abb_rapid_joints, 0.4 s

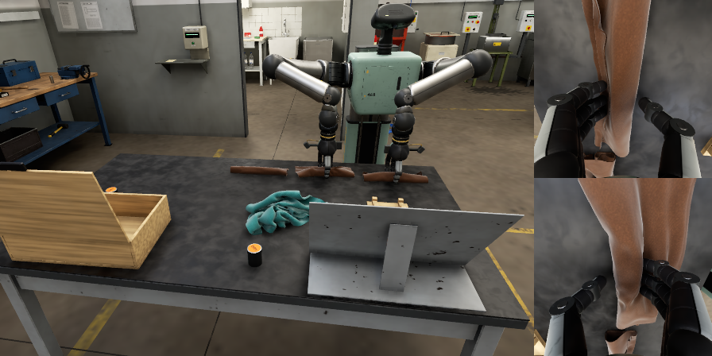R joints 115 53 -124 121 -71 6 -26, 447 -280 25, -1 1 -100, -100 0 1, 48, tips 0 -33 145, 23 33 146, 0 32 146, -23 32 146. L joints 109 6 -116 96 -65 17 -5, 488 -9 25, -3 1 -100, 100 -8 -3, 45, tips 0 32 145, 23 -31 146, 0 -31 146, -23 -31 147. Torso joints 690. Base. Camera 1741 -428 666, -88 -7 -46, -6 100 -3
T_ROB_R: MoveAbsJ [114.9,53.1,-124.0,120.6,-70.7,6.1,-25.6], vmax, fine, tool0;
T_ROB_R: g_MoveTo 47.9;
T_ROB_R: Set_thumb [0.0,-33.5,144.6];
T_ROB_R: Set_index [23.0,32.5,146.4];
T_ROB_R: Set_middle [0.0,32.1,146.3];
T_ROB_R: Set_ring [-23.0,32.2,146.4];
T_ROB_L: MoveAbsJ [108.5,5.8,-115.8,96.1,-64.7,17.5,-5.1], vmax, fine, tool0;
T_ROB_L: g_MoveTo 45.4;
T_ROB_L: Set_thumb [0.0,32.2,145.1];
T_ROB_L: Set_index [23.0,-31.1,146.4];
T_ROB_L: Set_middle [0.0,-30.9,146.4];
T_ROB_L: Set_ring [-23.0,-31.1,146.6];
Set_torso [689.9];
Set_base [0.0,0.0,0.0];

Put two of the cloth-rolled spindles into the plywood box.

T_ROB_R: MoveAbsJ [114.2,53.0,-124.1,120.4,-70.3,5.7,-25.7], vmax, fine, tool0;
T_ROB_R: g_MoveTo 47.7;
T_ROB_R: Set_thumb [0.0,-34.1,144.3];
T_ROB_R: Set_index [23.0,32.6,146.3];
T_ROB_R: Set_middle [0.0,32.0,146.4];
T_ROB_R: Set_ring [-23.0,32.0,146.4];
T_ROB_L: MoveAbsJ [108.1,5.7,-116.0,95.9,-64.5,17.1,-5.2], vmax, fine, tool0;
T_ROB_L: g_MoveTo 46.0;
T_ROB_L: Set_thumb [0.0,33.0,145.0];
T_ROB_L: Set_index [23.0,-30.5,146.3];
T_ROB_L: Set_middle [0.0,-31.2,146.4];
T_ROB_L: Set_ring [-23.0,-30.5,146.5];
Set_base [0.0,-0.1,0.0];
